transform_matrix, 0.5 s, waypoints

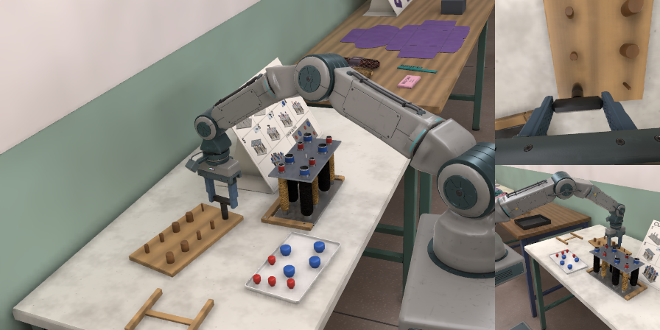R 688 -235 71, 0 0 -100, 96 -28 0, 63. Base. Camera 62 1058 906, 35 -82 -46, -94 -34 -10
matrix: 0.282 0.959 -0.001 0.688 0.959 -0.282 -0.005 -0.235 -0.005 0.000 -1.000 0.071; gripper: 0.063
base: 0.000 0.000 0.000

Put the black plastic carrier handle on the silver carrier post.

matrix: 0.093 0.996 -0.001 0.687 0.996 -0.093 -0.005 -0.235 -0.005 -0.001 -1.000 0.112; gripper: 0.057
